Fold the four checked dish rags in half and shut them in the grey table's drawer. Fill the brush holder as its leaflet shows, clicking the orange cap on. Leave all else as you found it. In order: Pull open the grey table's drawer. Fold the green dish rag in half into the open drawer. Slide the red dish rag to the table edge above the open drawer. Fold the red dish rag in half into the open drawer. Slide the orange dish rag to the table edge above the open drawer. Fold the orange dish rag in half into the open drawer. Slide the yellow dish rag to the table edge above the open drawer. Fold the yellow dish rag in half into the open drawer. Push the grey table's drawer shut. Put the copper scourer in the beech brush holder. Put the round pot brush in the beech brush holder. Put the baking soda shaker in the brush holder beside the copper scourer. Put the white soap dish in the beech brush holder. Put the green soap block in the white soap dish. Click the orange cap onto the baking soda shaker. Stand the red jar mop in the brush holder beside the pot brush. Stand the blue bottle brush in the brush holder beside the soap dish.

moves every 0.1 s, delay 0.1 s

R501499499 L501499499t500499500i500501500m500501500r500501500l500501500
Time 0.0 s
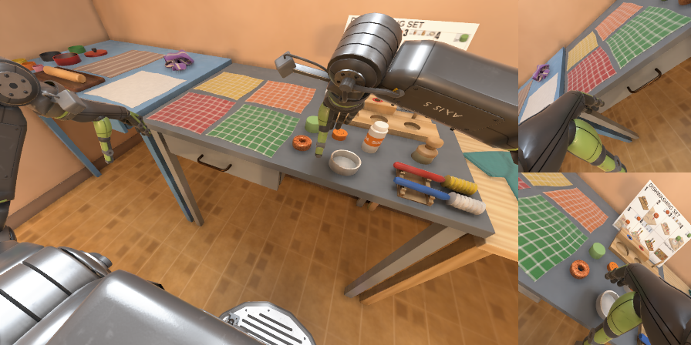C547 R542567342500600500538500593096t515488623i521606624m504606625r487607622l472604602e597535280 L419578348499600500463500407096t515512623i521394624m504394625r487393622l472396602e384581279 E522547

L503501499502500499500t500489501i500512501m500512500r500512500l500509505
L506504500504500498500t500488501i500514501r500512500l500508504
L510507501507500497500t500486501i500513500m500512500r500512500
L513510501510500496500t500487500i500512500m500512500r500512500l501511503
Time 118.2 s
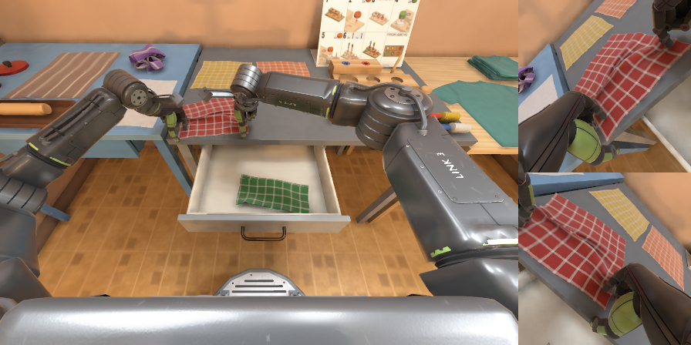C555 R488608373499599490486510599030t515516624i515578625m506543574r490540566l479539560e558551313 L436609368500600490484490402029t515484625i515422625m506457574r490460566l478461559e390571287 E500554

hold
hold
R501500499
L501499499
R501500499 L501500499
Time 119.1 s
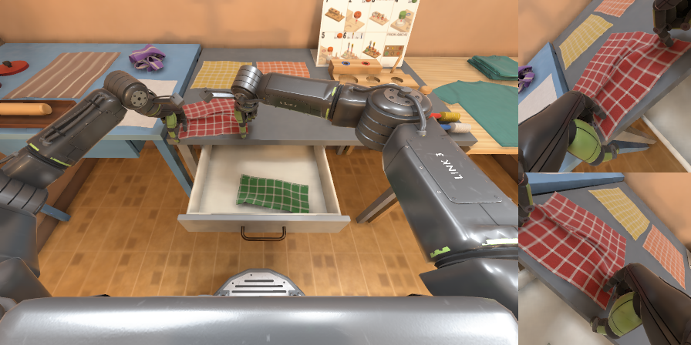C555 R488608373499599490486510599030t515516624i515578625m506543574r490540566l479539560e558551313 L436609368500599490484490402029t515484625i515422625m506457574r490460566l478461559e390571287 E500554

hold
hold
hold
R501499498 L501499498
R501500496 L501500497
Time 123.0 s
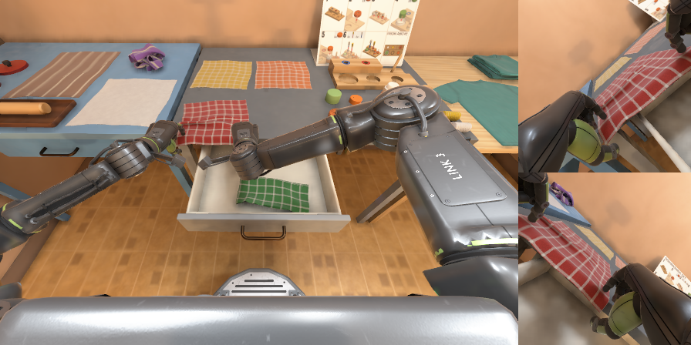C555 R488611360501586550486450586029t515516624i515577625m506543574r490540566l479539560e562551313 L436611361501587550484549415029t515484625i515423625m506457574r490460566l478461559e378579262 E500554

R502504503513500500500e458470496 L502504501514500500500
R502501503511501500500e464482495 L502501502512500501500
R502501502508501500500e471491495 L503502502509500501500
R501501501505500500500 L503502501506500500500
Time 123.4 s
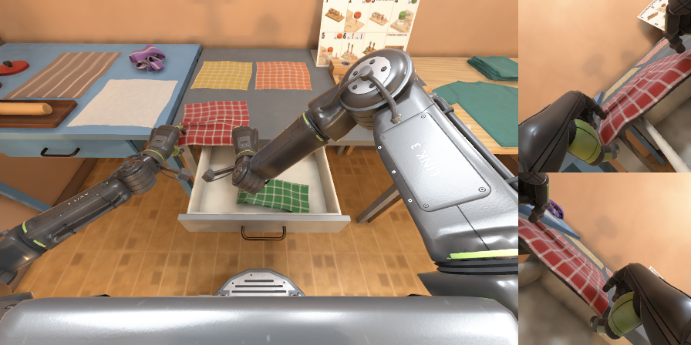C555 R488613362501576565486436575029t515516624i515577625m506543574r490540566l479539560e546538313 L438613363501576565484565425029t515484625i515423625m506457574r490460566l478461559e380587258 E500554

R501499500503500500500e491499498
R501499499
L500498499
hold
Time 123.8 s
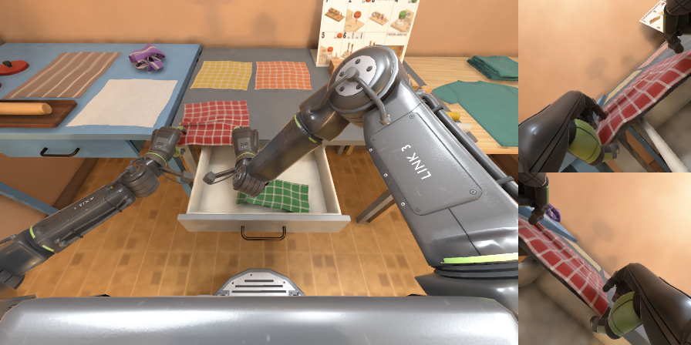C555 R488612363501573568486433573029t515516624i515577625m506543574r490540566l479539560e541536311 L438613363501573568484567428029t515484625i515423625m506457574r490460566l478461559e381589257 E500554

hold
hold
R500501500 L501500500
R500503501 L501501501
R500504501 L501501501
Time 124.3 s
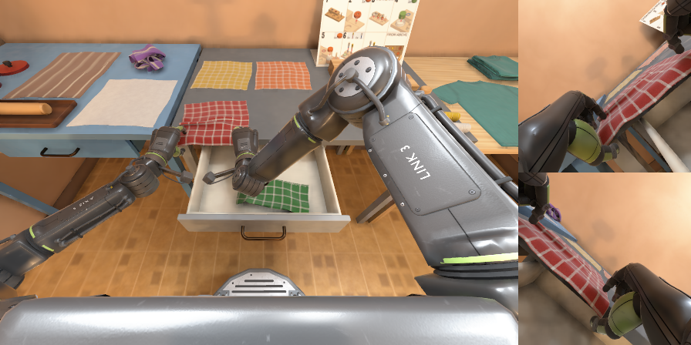C555 R488613363501573568486433573029t515516624i515577625m506543574r490540566l479539560e541537312 L438613363501573568484567428029t515484625i515423625m506457574r490460566l478461559e381589257 E500554

R500502502 L501500502
R501500503 L501500503
R501499505 L501499503
R501499505 L501499503
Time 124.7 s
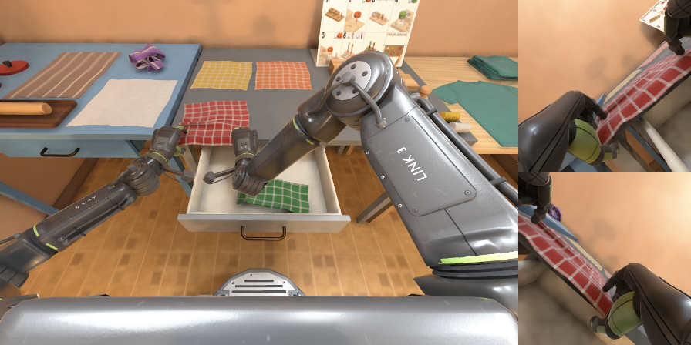C555 R488614364501574568486433573029t515516624i515577625m506543574r490540566l479539560e540538312 L438614365501573568484567428029t515484625i515423625m506457574r490460566l478461559e382590257 E500554

R501499505 L500499504
R501499504 L500498503
R501499504 L501498503
R501498502
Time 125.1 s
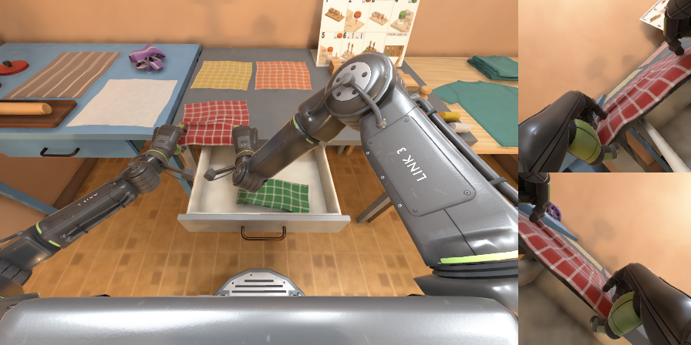C555 R488614367501574568486433573029t515516624i515577625m506543574r490540566l479539560e540538312 L437614367501573568484567428029t515484625i515423625m506457574r490460566l478461559e383590258 E500554

R501497500 L501497500
R500496499 L500496499
R500495499 L500494499
R501493499 L501493499
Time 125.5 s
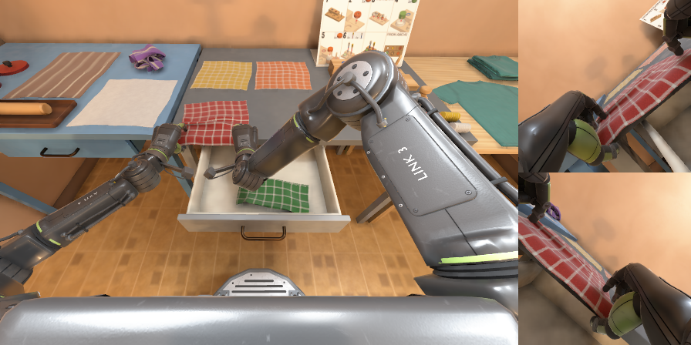C555 R487614367501573568486433573029t515516624i515577625m506543574r490540566l479539560e541538312 L437614367501573568484567428029t515484625i515423625m506457574r490460566l478461559e383590259 E500554

R501493499 L501493499
R501494499 L501493499
R501495499
hold
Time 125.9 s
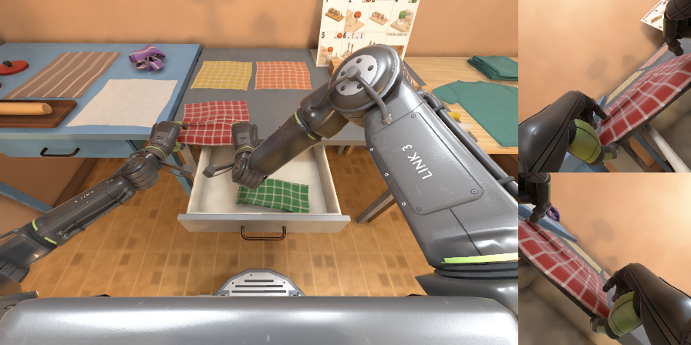C555 R487611367501573568486433573029t515516624i515577625m506543574r490540566l479539560e541536311 L437611367501573568484567428029t515484625i515423625m506457574r490460566l478461559e382589259 E500554

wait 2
R501499499t500505500i500495500 L501498498t500495500i500505500
R501499498
R501499497t500505500i500495500e503502501 L501498498t500495500i500505500
R501498497t500504500i500495500 L501498497t500495500i500505500
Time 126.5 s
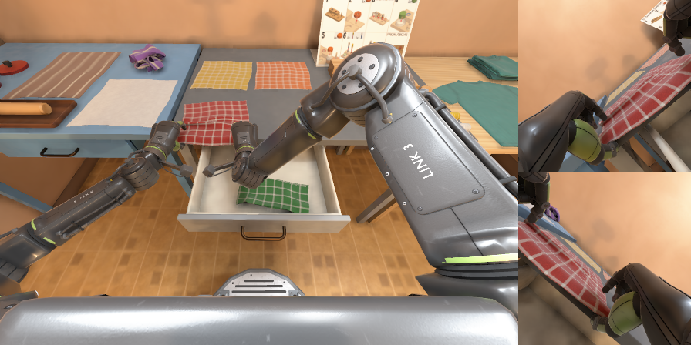C555 R488611367501573568486433573024t515519624i515574625m506543574r490540566l479539560e541536311 L437611367501573568484567428024t515480625i515427625m506457574r490460566l478461559e382589259 E500554

Rt500504500i500495500 Li500505500
R501499497t500504500i500495500 L501498497t500495500i500505500
Rt500504500i500495500 Lt500495500i500505500
R501498497t500504500i500495500 L501498497t500495500i500505500
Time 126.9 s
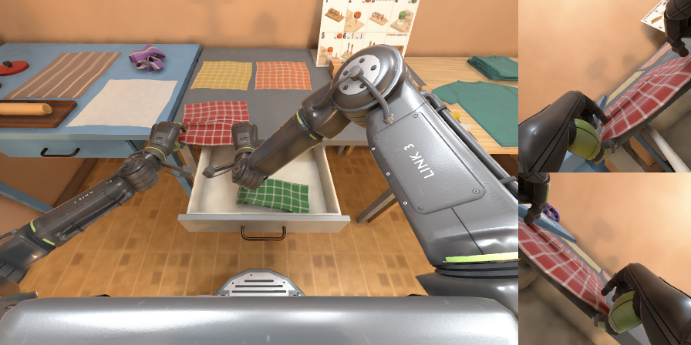C555 R488611366501573568486433573017t516524624i515568626m506543574r490540566l479539560e542536312 L437611366501573568484567428016t516475625i516432626m506457574r490460566l478461559e382589259 E500554

R501498497t499504500i500495500 Lt500495500i500505500
Rt499504500i500495500 L501499497t499495500i500506500
R501498498t499504500i500494500 L501499497t499495500i500506500
R501498498t500504500i500494500 Lt500495500i501506500
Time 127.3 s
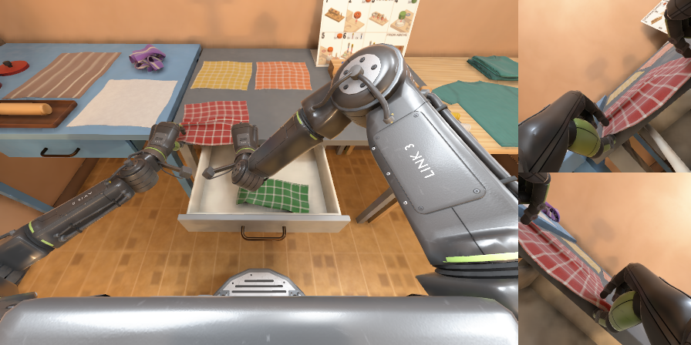C555 R488611366501573568486433573009t515529624i516562626m506543574r490540566l479539560e542536312 L438611365501573568484567428006t515469625i516439626m506457574r490460566l478461559e381589258 E500554

R501499498t501505500i501494500 Lt500495500i501506500
Rt500505500i501494500 Lt500494500i501506500
Rt500505500i501494499 Lt500494500i501506499
Rt500505500i501494499 Lt500494499i501506498
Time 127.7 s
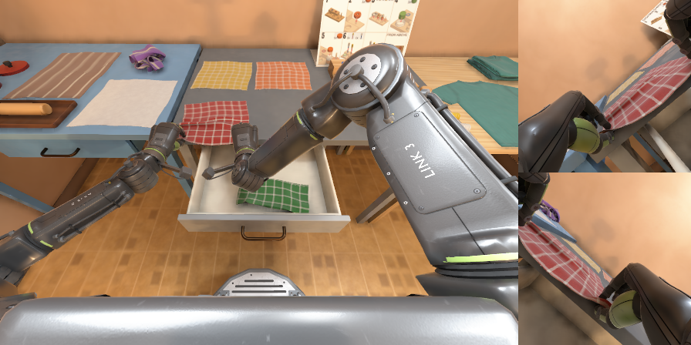C555 R488611365501573568486433573000t515534624i516555626m506543574r490540566l479539560e542536312 L438611365501573568484567428000t515463625i516446626m506457574r490460566l478461559e381589258 E500554

Rt500505500i501495499 Lt500492499i501507498
Rt500506500 Lt500494499i500503499
Rt500507499i501495498 Lt501485495i502514495m500500498r500500499l500500499
Ri500497499 Lt503473488i505526488m500500497r500500497l501500497
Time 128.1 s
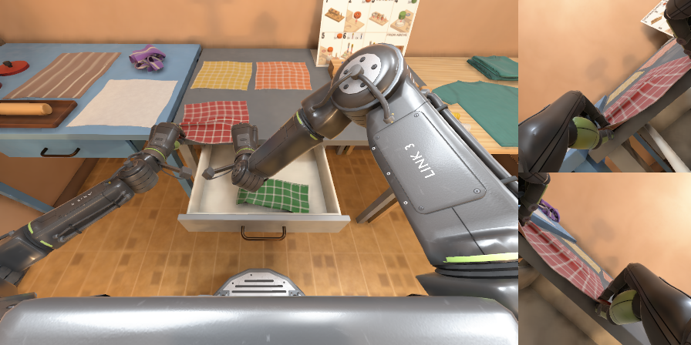C555 R488611365501573568486433573000t515537625i517552626m506543574r490540566l479539560e542536312 L438611365501573568484567428000t515461626i516446626m506457574r490460566l478461559e381589258 E500554

Rt501512496i501490497m500500499r500500499l500501499 Lt505464482i507533482m500500497
Rt501513496m500500498r500501498l500501498 Lm500500497r500500497l501499497
Rm500500497 Lt504466483m500500497r500500497
Rm500500497r500500498l500500498 Lm500500497r500500497l500500498
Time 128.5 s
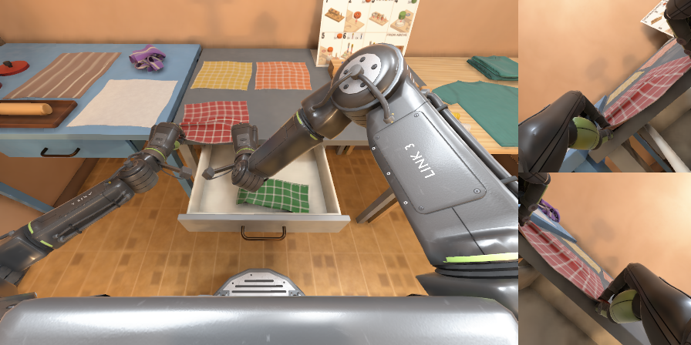C555 R487611365501574568486433573000t515538625i517552626m506543573r490540565l479539559e542536312 L438611365501573568484567428000t515460625i516447626m506456571r490460563l479461556e381589258 E500554

Rr500500498l500500498 L501499498m500500497r500500497l500500498
Rm500500498r500500498l500500498 Lm500500497r500500497l500499498
Rm500500498r500501498 Lm500500497l500499498
Rl500500499 Lm500500497r500499498l500499498
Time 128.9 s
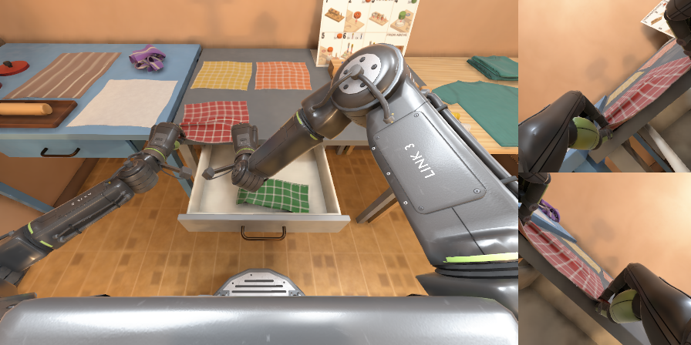C555 R487611365501573568486433573000t515538625i517552626m506544570r490541562l479540556e542536312 L438611365501573568484567428000t514459625i516446626m506456567r490460559l479460554e381589258 E500554

hold
Rm500500499 Lm500499498l500499499
Lr499499499l500499499
hold
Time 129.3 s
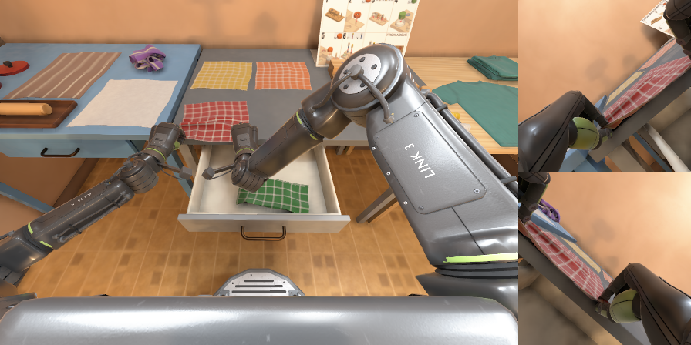C555 R487611365501573568486433573000t515538625i517552626m506544569r490541561l478540555e542536312 L438611365501573568484567428000t514457624i516445626m506456564r490459557l478459552e381589258 E500554

Lr500499499
Lr500498499
hold
hold
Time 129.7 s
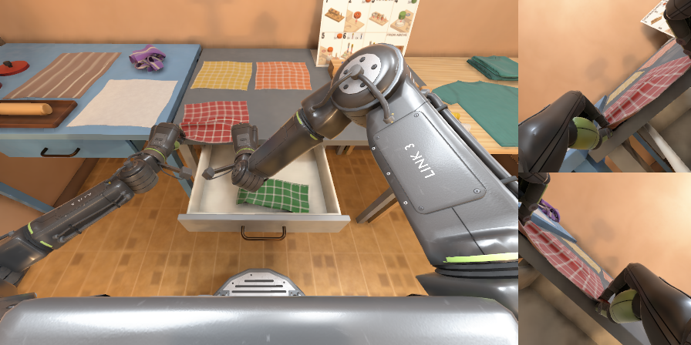C555 R487611365501573568486433573000t515538625i517552626m506544568r490541561l478540555e542536312 L438611365501573568484567428000t515457624i516445626m506455563r490458556l478458551e381589258 E500554

hold
R501495499e505500501 L501494500
R501491499499500500500e508498501 L501490500499500500500
R502486499e512495501 L502486499
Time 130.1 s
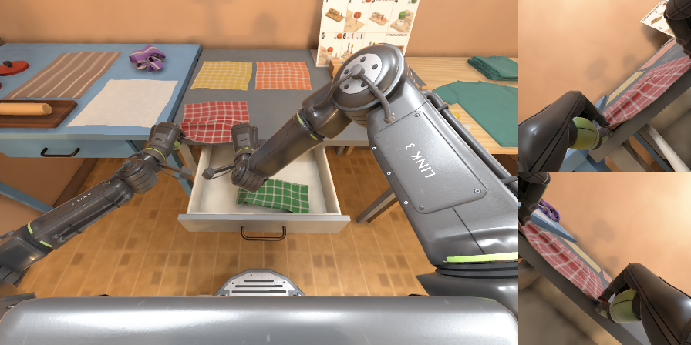C555 R488610365501574568486433573000t515539625i517552626m506544568r490541561l478540555e543536312 L438610365501573568484567428000t515457624i516445627m506455563r490457556l478458551e381588258 E500554

R501483498498500500500t501512496i502489496r500500499l501501499e514495501 L502484499498500500500
R502480498498500500500t501514496i502487496m500500499e516494501 L502481499
R502479498498500500500t501515495i502486495r500500498l500501498e514492500 L502478499498500501500
R502479498498500501500t502516494i503485494m500501498e510486498 L503478499498500501500
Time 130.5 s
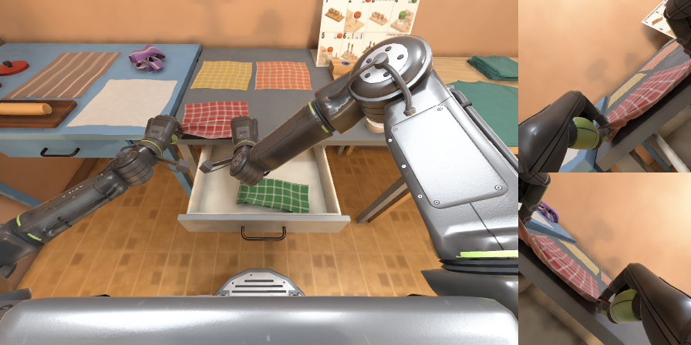C555 R488604365501575566486435575000t515539625i517552626m506544568r490541560l479541555e549534312 L438604365501575566484566426000t514457624i516445627m506455563r490457556l478458551e380584260 E500554

R503479498t502517494i503484494r499501498 L503479499498500500500
R504478498498500500500t502518493i503483493m500501498l500500499 L503479499498500500500
R504478497t501519493i501482492 L503478499498500500500
R504478497498500500500t501520493i502481492r500500499 L504477497498500500500
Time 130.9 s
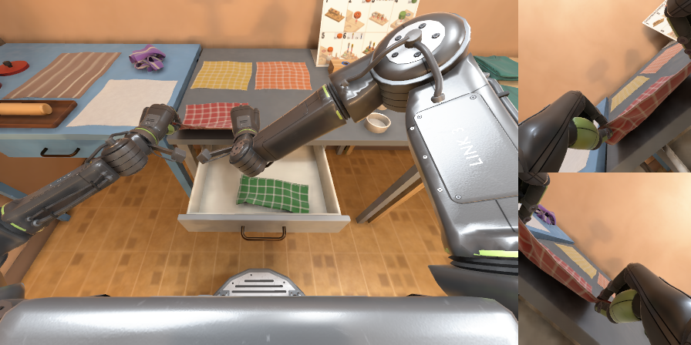C555 R489595364501577564486437577000t516539625i518551626m506545566r490542558l478541553e553527311 L439595365500577564484563424000t514457624i516445626m506455563r490457556l478458551e378580263 E500554

R505479497498500500500t503521492i504480491m500500499 L505478496498500500500
R505478497498500500500t503522491i504479490r500501499l500501499 L506478496498500500500e499489508
R506479496498500500500t503523491i504478490m500500499r500501499 L506479496498500500500
R507479496t503524490i505477489m500500499 L505479496
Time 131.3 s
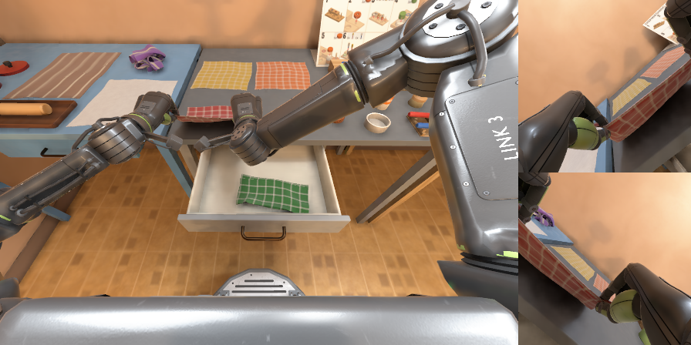C555 R490587363501579561486439578000t515540625i517551626m506545564r490542557l478541552e557520309 L441586364501579561484561422000t509456623i517449626m506455563r490457556l478458551e378576266 E500554

R508479496498500500500t503525490i504476489r500500499 L506479495499500500500
R508479496498500500500t503526489i505475488 L507479495498500500500
R508479496498500500500t503527488i505474487 L507478495498500501500
R509480496498500500500t503528487i505473486 L507479495498500501500
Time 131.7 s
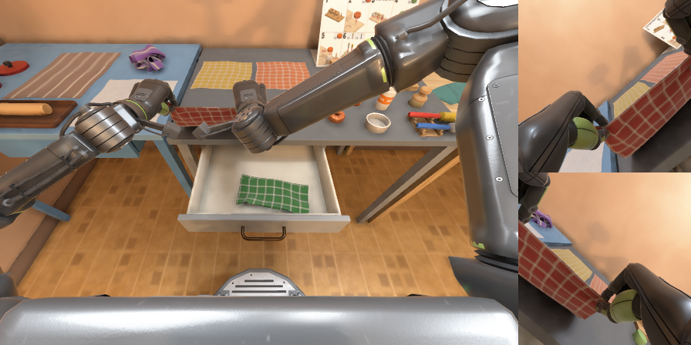C555 R493578361501581559486442580000t514540625i517551625m506545563r490543557l478542552e561514306 L443578362501581559484559421000t509455623i517450625m506455563r490457556l478458551e378573270 E500554

R508480496t504529487i506472486 L507480495498500500500
R509481495498500500500t504530486i505472485 L508480496
R509482495t504531485i506471484 L508481496499500500500
R510480495499501500500t504532485i506470483 L509481495498500500500
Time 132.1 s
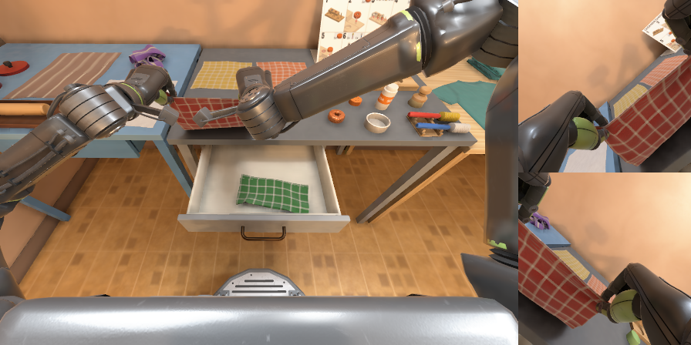C555 R496570360500582557485444581000t514540625i517550625m506545563r490543556l478542552e566508302 L446570360501582557484557419000t509455623i517450625m506455563r490457556l478458551e380570275 E500554

R511480495499500500500t504533484i506469482 L510480494
R512479495499500500500t505533484 L511478494499500500500
R513479495499500500500m500500499l501500499 L512478494
R514479494499500500500 L513479494499500501500
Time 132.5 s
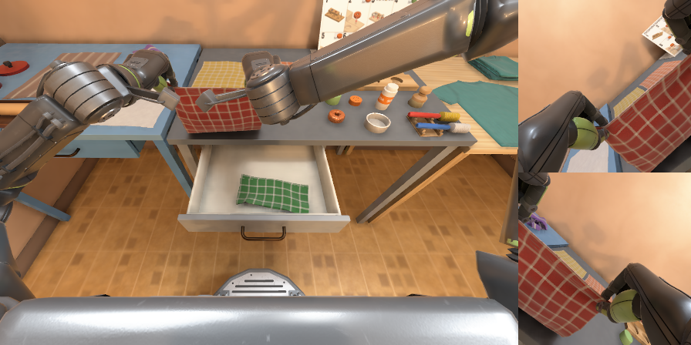C555 R500562358501583556486445582000t514541625i517550625m506545563r490543556l478542552e572503298 L450562358501583555484555418000t509455623i517450625m506455563r490457556l478458551e383568280 E500554

R515480494498500500500i506468482 L514480494e510488517
R516481494 L514481494499500500500
R515483494 L514483494t510472486
R515486494499501500500 L515485494499499500500
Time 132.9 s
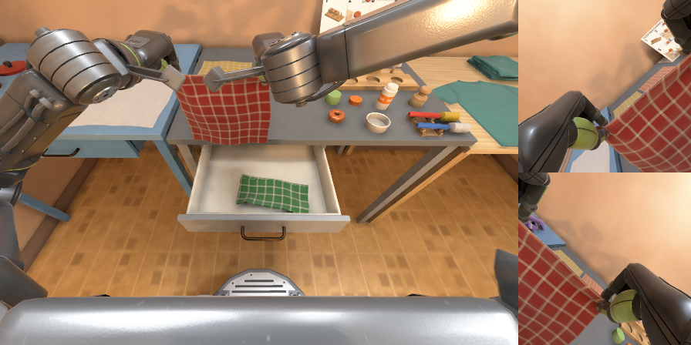C555 R505553355501584554486447583000t514541625i517550625m506545563r490543556l478542551e579499292 L455553356501584554484554417000t509455623i517450625m506455563r490457556l478458551e387563288 E500554

R516489495 L515489495498499500500
R517493495498500500500 L515493495498500500500
R517496495498500500500 L515496495498500500500
R518501495497500500500 L517501495497500500500
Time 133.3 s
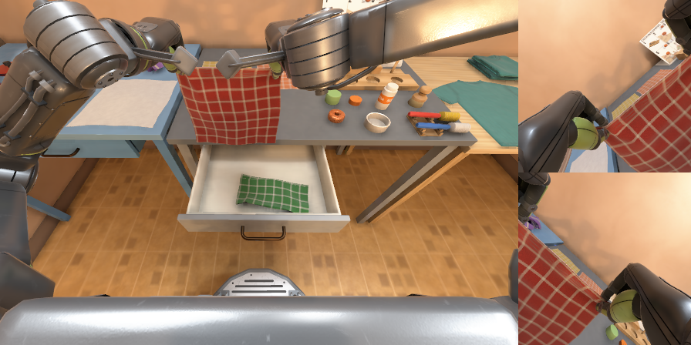C555 R511549353501585552486448584000t514541625i517550625m506545563r490543556l478542551e585497288 L461549354501585552484552416000t509455623i517450625m506455563r490457556l478458551e393560294 E500554

R520506495497500500500e517503492 L519505495497500500500
R521510496496500500500e517504493 L520510496497500500500
R520512496496500500500 L519512496496500501500
R517514496496500500500 L516515496496500501500
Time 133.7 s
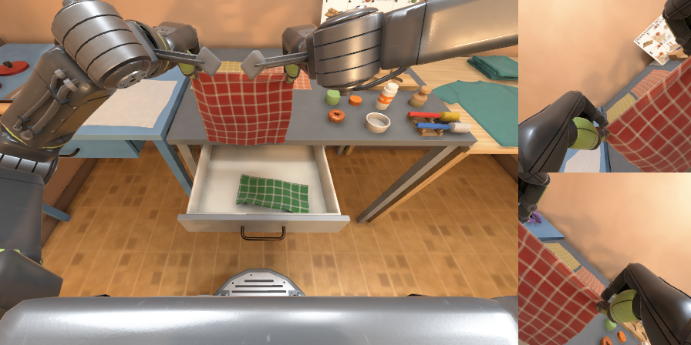C555 R519552351501588548486452587000t514541625i517550625m506545563r490543556l478542551e593499284 L469551352501587549484548414000t509455623i517450625m506455563r490457556l478458551e400560299 E500554

R514515497496500500500 L513515497496500500500
R509515498496500500500 L508516498496500500500
R505516498496500500500 L504516498496500500500
R503517499495501500500 L502517498495500500500
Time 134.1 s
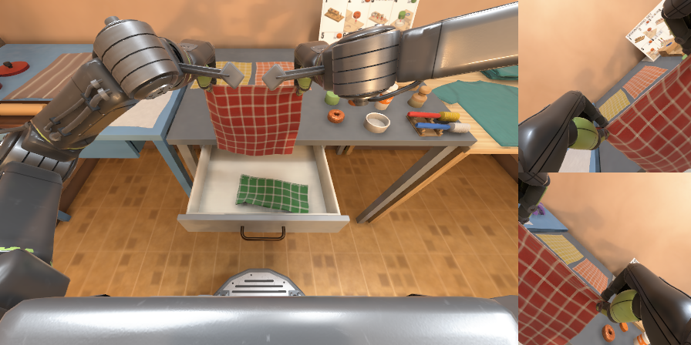C555 R524558350500590543486457589000t514541625i517550625m506545563r490543556l478542551e598502283 L475558351500590543484543411000t509455623i517450625m506455563r490457556l478458551e404562302 E500554

R503517499495501500500 L501518499495500500500
R502519499495500499500 L501519500495500500500
R502520500495500499500 L501520500495500500500
R502519500495500500500 L500520499495500500500
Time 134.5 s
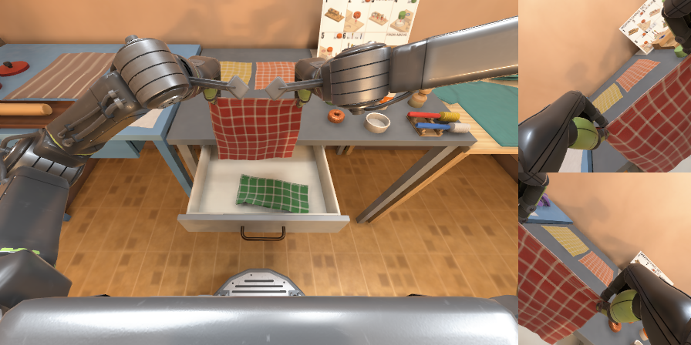C555 R526566350500593536486464592000t514541625i517550625m506545563r490543556l478542551e598505286 L476566350500593537484536408000t509455623i517450625m506455563r490457556l478458551e405566301 E500554

R501518500496500500500e498505505 L500518499496500500500
R501515499497500500500 L499515499497500500500
R500511499498500500500 L499512499497500500500e497503497
R500505499
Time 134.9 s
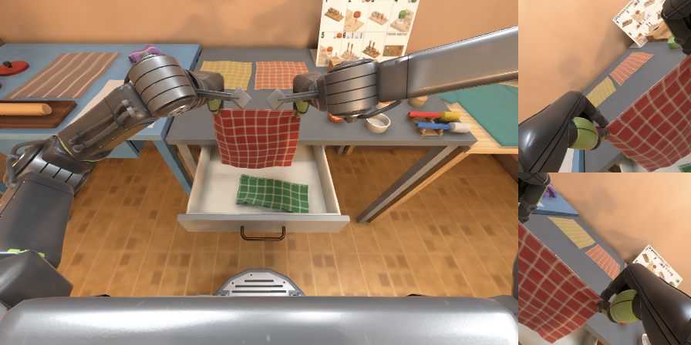C555 R526574349500595531486470594000t514541625i517550625m506545563r490543556l478542551e597508288 L476574350500595531484531406000t509455623i517450625m506455563r490457556l478458551e405569300 E500554

R501502500499500500500
R501500499 L499500499
hold
hold
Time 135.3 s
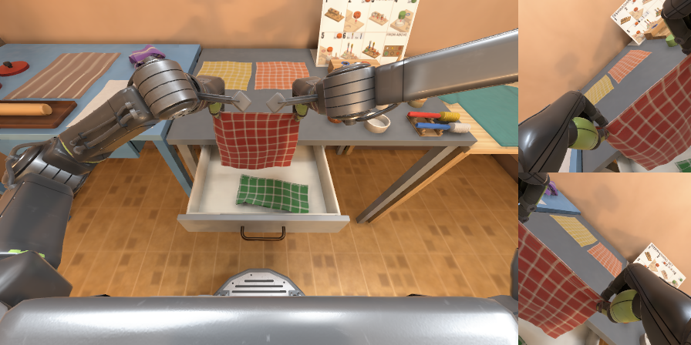C555 R526576350500596529486471595000t514541625i517550625m506545563r490543556l478542551e597508288 L476575350500596530484529406000t509455623i517450625m506455563r490457556l478458551e404569300 E500554

hold
hold
hold
hold
